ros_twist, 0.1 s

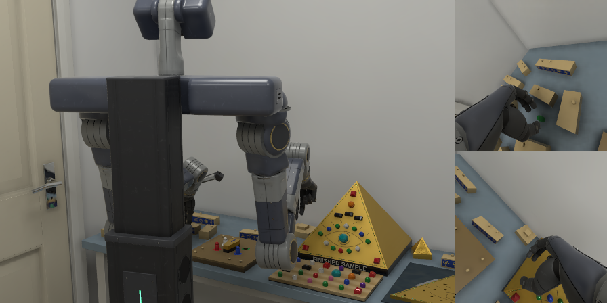R 441 -227 931, 0 0 -100, 100 0 0, 40, tips 15 19 125, 23 74 125, 7 74 125, -10 40 66, -21 39 60. L 485 162 854, 1 0 -100, -70 -72 0, 26, tips 14 -27 124, 24 -67 125, 6 -68 125, -10 -40 66, -21 -39 60. Base. Camera -1164 -520 1423, 94 30 -18, 30 -95 -2

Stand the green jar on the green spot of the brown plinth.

right_twist: {linear: {x: 0.000, y: 0.000, z: 0.000}, angular: {x: 0.00, y: 0.00, z: 0.00}}
right_gripper: {position: 0.040}
right_thumb: {thumb_x: 0.000, thumb_y: 0.000, thumb_z: 0.000}
right_index: {index_x: 0.000, index_y: 0.000, index_z: 0.000}
right_middle: {middle_x: 0.000, middle_y: 0.000, middle_z: 0.000}
right_ring: {ring_x: 0.000, ring_y: 0.000, ring_z: 0.000}
right_little: {little_x: 0.000, little_y: 0.000, little_z: 0.000}
left_twist: {linear: {x: 0.001, y: -0.010, z: -0.057}, angular: {x: 0.00, y: 0.00, z: 0.00}}
left_gripper: {position: 0.026}
left_thumb: {thumb_x: 0.000, thumb_y: 0.000, thumb_z: 0.000}
left_index: {index_x: 0.000, index_y: 0.000, index_z: 0.000}
left_middle: {middle_x: 0.000, middle_y: 0.000, middle_z: 0.000}
left_ring: {ring_x: 0.000, ring_y: 0.000, ring_z: 0.000}
left_little: {little_x: 0.000, little_y: 0.000, little_z: 0.000}
cmd_vel: {linear: {x: 0.000, y: 0.000}, angular: {z: 0.00}}
